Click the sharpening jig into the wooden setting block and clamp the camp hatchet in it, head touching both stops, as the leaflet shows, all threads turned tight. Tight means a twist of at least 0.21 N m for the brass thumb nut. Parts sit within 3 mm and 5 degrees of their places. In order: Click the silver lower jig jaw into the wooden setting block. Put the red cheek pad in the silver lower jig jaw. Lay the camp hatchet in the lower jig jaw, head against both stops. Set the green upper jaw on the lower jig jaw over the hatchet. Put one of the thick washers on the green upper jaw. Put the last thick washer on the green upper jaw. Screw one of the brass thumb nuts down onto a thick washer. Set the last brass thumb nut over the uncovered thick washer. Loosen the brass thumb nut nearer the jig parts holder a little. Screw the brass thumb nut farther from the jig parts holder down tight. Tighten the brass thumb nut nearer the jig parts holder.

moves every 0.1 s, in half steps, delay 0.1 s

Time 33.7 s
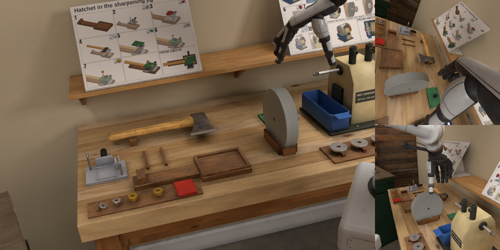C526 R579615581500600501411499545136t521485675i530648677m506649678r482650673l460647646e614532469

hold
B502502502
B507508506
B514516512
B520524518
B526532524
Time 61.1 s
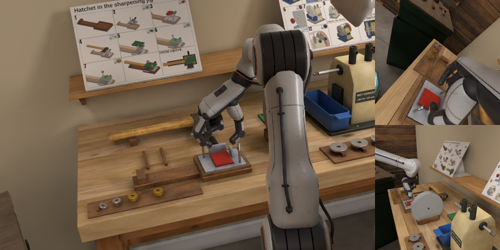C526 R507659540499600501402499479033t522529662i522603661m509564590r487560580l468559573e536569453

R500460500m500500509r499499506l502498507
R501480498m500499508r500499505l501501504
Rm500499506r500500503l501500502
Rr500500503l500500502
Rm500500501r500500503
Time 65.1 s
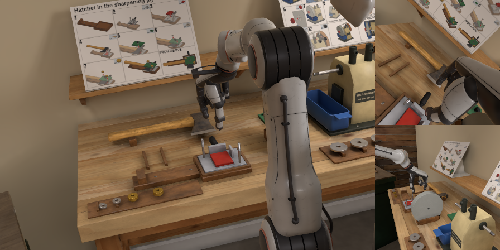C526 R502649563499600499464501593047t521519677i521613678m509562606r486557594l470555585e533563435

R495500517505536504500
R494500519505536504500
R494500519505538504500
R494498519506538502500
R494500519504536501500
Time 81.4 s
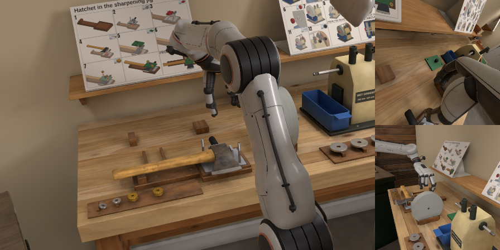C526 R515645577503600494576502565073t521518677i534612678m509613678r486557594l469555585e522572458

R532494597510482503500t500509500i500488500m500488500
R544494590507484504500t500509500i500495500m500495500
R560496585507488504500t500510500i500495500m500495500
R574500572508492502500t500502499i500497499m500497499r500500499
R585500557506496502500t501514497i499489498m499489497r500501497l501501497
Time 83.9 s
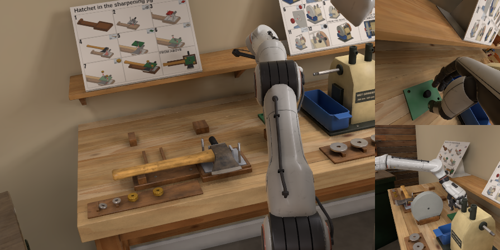C526 R564664616500600500564500576037t521537677i534595678m509596678r486557594l470556585e540595485

R496528520
R497536518
R500532508t500504500i500498500m500497500
R499530502t500506500i500496500m500495500
R498528499t500506500i500496500m500495500
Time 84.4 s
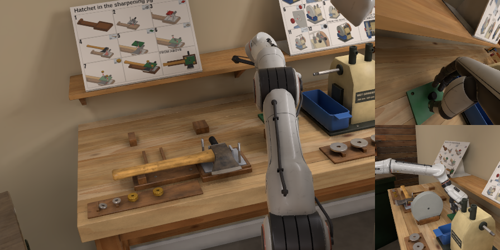C526 R564672620500600499564501576033t521539677i534594678m509594678r486557594l470556585e540600488

R498514499t500505500i500496500m500495500
Rt500504500i500496500m500495500
Rt500499500i500496500m500495500
R501498498i500495500m500494500
Ri500495500m500494500
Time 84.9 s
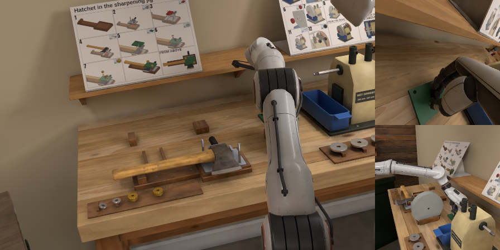C526 R564675620500600499564500576022t521543677i534587678m509586678r486557594l470556585e540600489

Ri500495500m500494500
Ri500495500m500494500
Ri500495500m500500499
Ri500495500
Rt500502500i500499500m500498499
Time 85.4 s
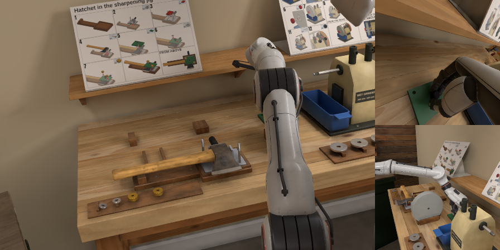C526 R564675620500600500564500576017t521542677i534580678m509580678r486557594l470556585e540600489

Rt501511497i499497498m500493498r500500498l500500498
Rt502516496i498494497m500491497r500500496l501500496
R499494498t502519495i498492497m499490496r500500496
R499472498r500500496l501501496
R498446499t501517495r500500496l501501496
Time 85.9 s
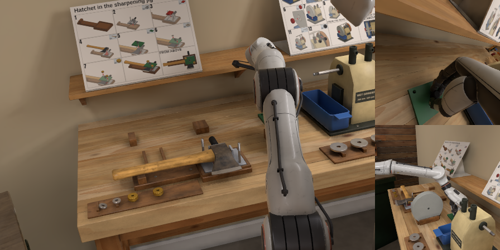C526 R564675620500600499564501576013t522545676i534579678m509579678r486557590l470556581e540600489

R498418499t501519494i498491497m499489495r500500496
R499408498t501521493i498490496m500488494r500501496l500501497
R489406495t501523492i498489495m500487493r499501496l500501497
R473414492r499501496l500501497
R444428485i497490496r499501496l500501497
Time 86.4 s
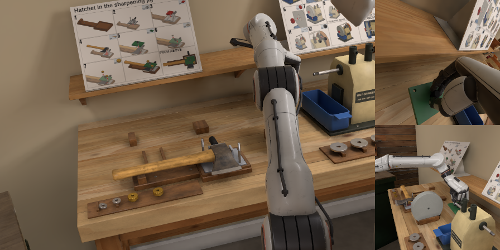C526 R562653620500600500564500576012t522546676i534578677m509579678r486558583l470558575e540599488

R418448480
R401470475t500523493r500502498l500501498
R394486470
R393492468
R396492463m498486493r499502499
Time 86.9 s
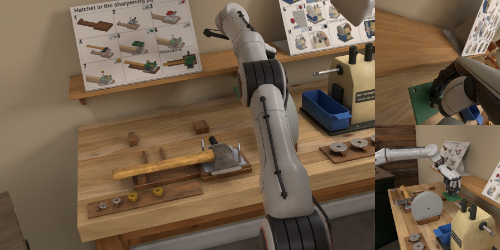C526 R539644614500600500565500576012t522546676i533579677m509579678r486560580l469559572e531593483

R404494450
R413494434
R431494417
R450494404
R471496395
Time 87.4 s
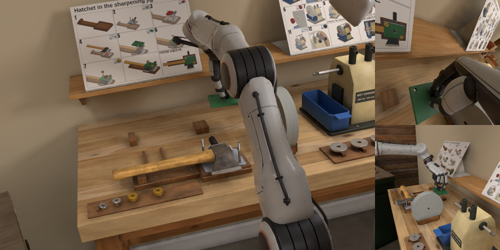C526 R516643597500600501565499576011t522546676i533579677m508579678r485561579l469559572e523581470

R486498392
R496498388t499522492
R498498389
R499500398
R499504406
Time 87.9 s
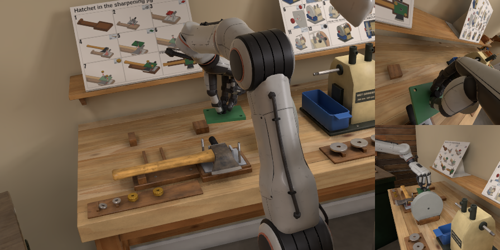C526 R512644568500600501564499577011t522546676i533579677m508579678r485561579l469559572e526566444

R500508415
R501510425
R500510437t498522493i498490497m500486493
R500506450
R500502471
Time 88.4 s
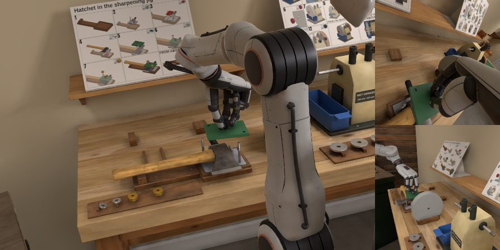C526 R512647548500600501564500576011t521546676i533579678m508579678r485561579l469559572e531561426

hold
hold
hold
hold
hold
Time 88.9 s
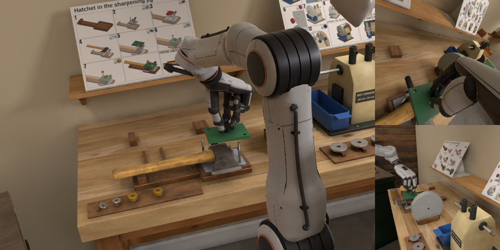C526 R512647546500600499564501576012t521546676i533578678m508579678r485561579l469559572e532561423

hold
R501496498
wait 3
R499498498
R495500496501498498500
R491500495501496498500
R489500497501494498500
R489500497t498522493i499492497m499485492
